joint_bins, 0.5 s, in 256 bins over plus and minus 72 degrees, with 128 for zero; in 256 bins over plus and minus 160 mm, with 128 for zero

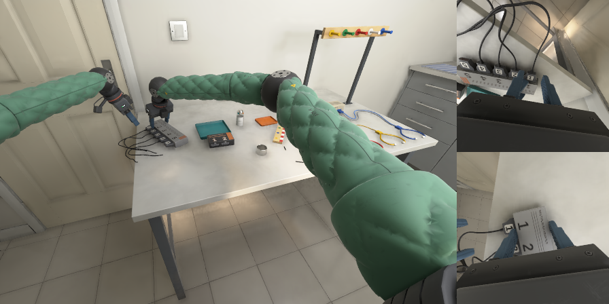R joints 94 21 -104 62 -91 58 25, 1084 -89 36, 39 13 -91, 32 -95 0, 65. L joints 92 15 -93 50 106 -73 -39, 1066 18 75, 10 -32 -94, 95 31 -1, 36. Torso joints 527. Camera 148 -36 501, 74 -33 -59, -41 -91 1

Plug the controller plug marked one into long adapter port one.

130 128 128 128 130 130 127 189 133 133 130 134 129 123 131 83 127
